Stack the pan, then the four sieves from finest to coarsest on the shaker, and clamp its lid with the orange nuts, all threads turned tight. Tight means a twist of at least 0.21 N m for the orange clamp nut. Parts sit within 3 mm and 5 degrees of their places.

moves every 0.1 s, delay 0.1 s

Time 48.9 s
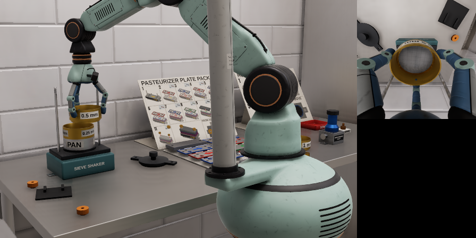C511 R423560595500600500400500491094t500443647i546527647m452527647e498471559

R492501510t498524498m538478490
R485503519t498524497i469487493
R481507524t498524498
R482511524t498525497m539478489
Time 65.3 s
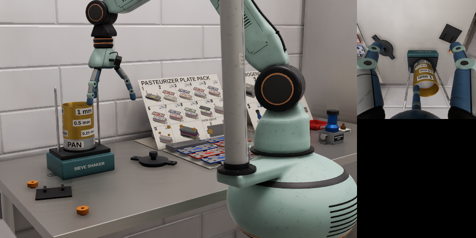C511 R444548584500600500400500491142t500418646i571541647m429541646e520457555

B500465500
B500465500
B500464500
B500464500
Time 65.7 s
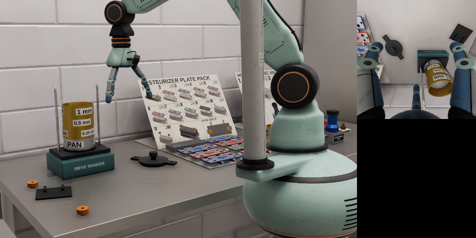C511 R456548593500600500400500491142t500418646i571541647m429541646e533457564

B500466500
B500468500
B501470500
B501474499
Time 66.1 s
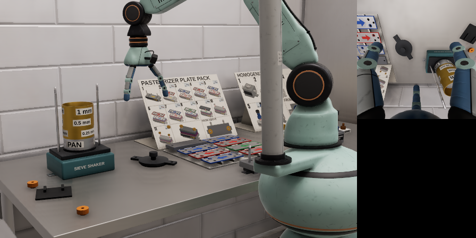C511 R469548602500600500400500491142t500418646i571541647m429541646e545457573

B500479499
B500484500
B500489501
hold
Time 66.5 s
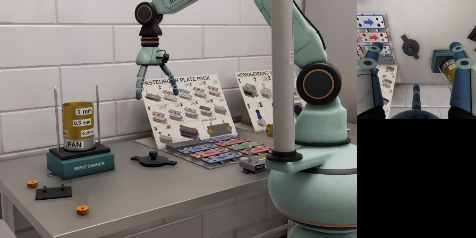C511 R477548608500600500400500492142t500418646i571541647m429541646e553456578

hold
hold
hold
hold
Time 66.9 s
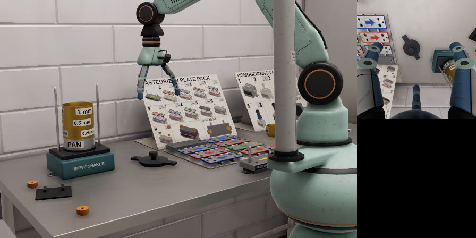C511 R477548608500600500400500491142t500418646i571541647m429541646e554456579

R502500502
R510503509
R521506519
R532508528
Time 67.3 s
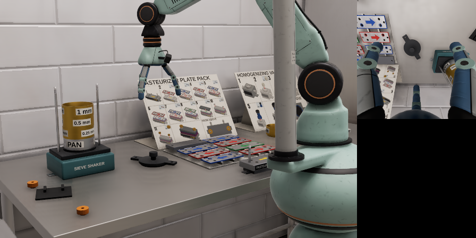C511 R479548609500600500400500491142t500418646i571541647m429541646e555456579

R538509534
R540510536
R540511537
R540511537
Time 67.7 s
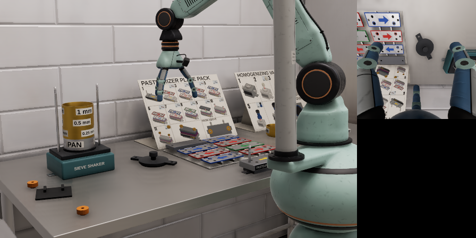C511 R494552623500600500400500491142t500418646i571541647m429541646e562453583

R540511536
R541511536
R540511536
R540511537
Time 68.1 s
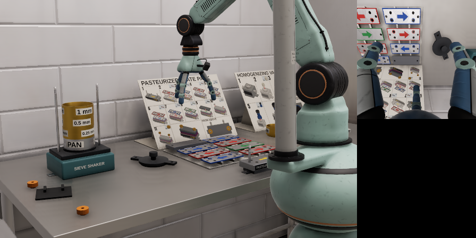C511 R512557639500600500400500491142t500418646i571541647m429541646e568453588

R541511537
R540510536500500500500
R539510536
R540511537
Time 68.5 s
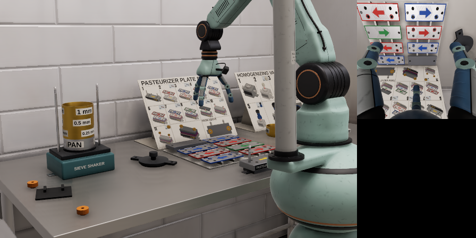C511 R530562655499600499400499491142t500418646i571541647m429541646e573454595

R540511537
R539511536
R540511536
R540511537
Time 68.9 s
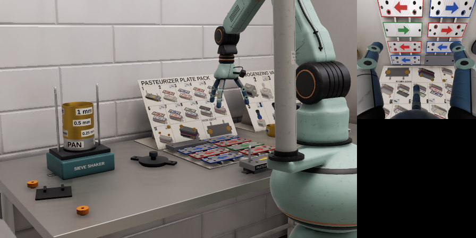C511 R548567670500600499400499491142t500418646i571541647m429541646e577457604

R539511536
R540511536
R541511537
R539511537
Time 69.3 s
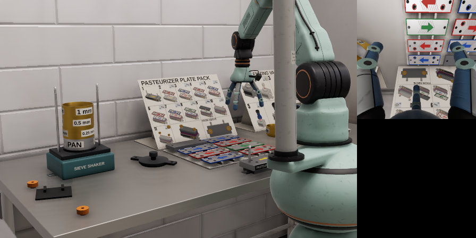C511 R566571686500600499400500491142t500418646i571541647m429541646e583463615

R539511536
R540511536
R540511536
R541511538
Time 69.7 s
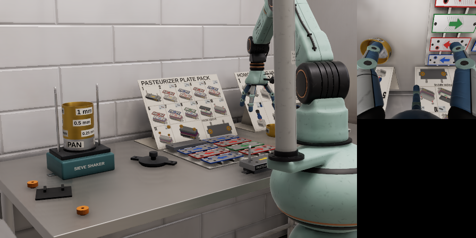C511 R583576702500600499400500491142t500418646i571541647m429541646e590472626

R539511537
R540511537
R539511535501500500500
R532509529
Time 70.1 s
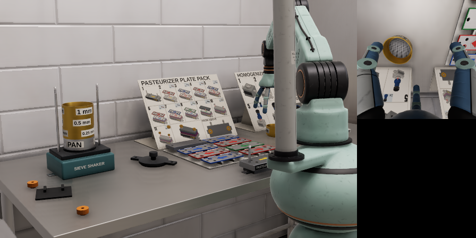C511 R601581718500600499400500491142t500418646i571541647m429541646e598487637

R523507522
R512503512
hold
hold
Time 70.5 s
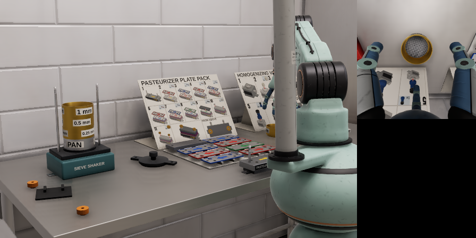C511 R612584727500600500400500491142t500418646i571541647m429541646e604499644

hold
hold
hold
R499517499t500513500i490494500m511494500
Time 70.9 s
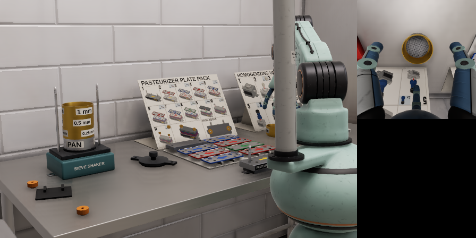C511 R612584727500600500400500491142t500418646i571541647m429541646e604499644

R499534498
R499541498t500511500i491495500m510494500
R500538499t500507500i491495499m509495500
R500532499t500505500i491495500m510494500
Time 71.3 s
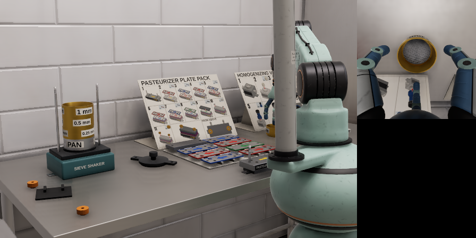C511 R611597727500600500400500491122t500431647i560535647m441534647e604503645

R500523499t500505500i491495500m510494500
R500511500t500505500i490494500m509495500
Rt500507500i497498500m504498500
Rt500508500i501500500m500501500
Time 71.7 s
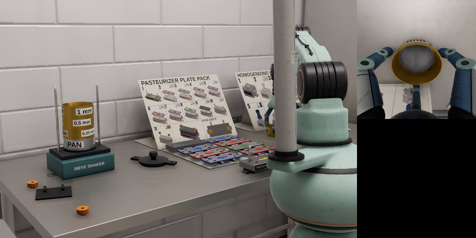C511 R611605727500600500400500491101t500438647i550529647m451528647e604508647

Rt500503500i499500500m501500500
Rt500509500i480489498m519489498
Rt500523498i462478491m536478491
Rt500535494i452473483m547473482
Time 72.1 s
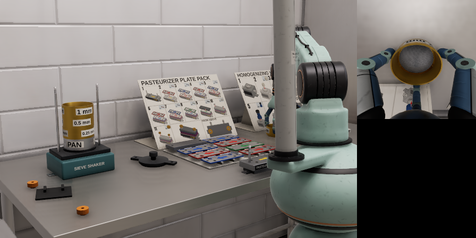C511 R611605727500600500400500491096t500442647i548527647m453527647e604508647

Rm546475483
R500498500t500535494i455476484m545477484
R500491500t500532495i458477486m542478486
R500481500t500529496i460477488m540479488
R500467500t500528497i462478489m539480489
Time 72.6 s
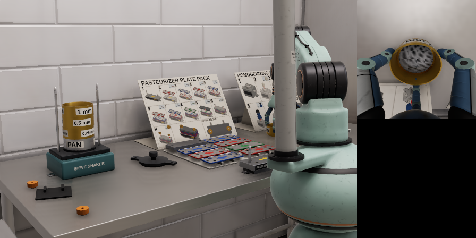C511 R611604727500600500400500491094t500443647i547527647m453526646e604508647

R500456501t500527497i463479490m538481490
R500459500m537481490
R500469500t500526497
R500484500i464479490
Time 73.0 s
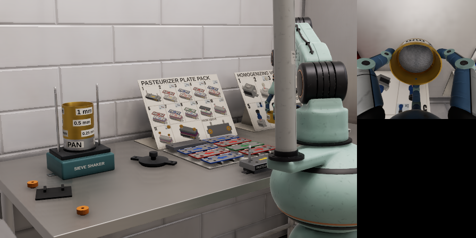C511 R611588727500600500400500491094t500442647i548527647m454526646e604500644

R500494500
R500499500
hold
Ri464480491m536482491
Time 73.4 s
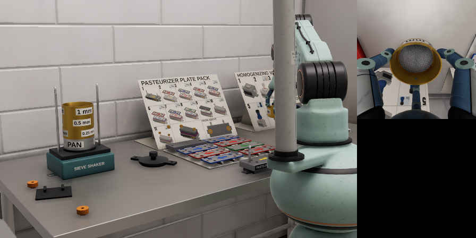C511 R611584727500600500400500491094t500442647i548527647m454526646e604498643

B500502500
B500506500
B500509500
B500513500
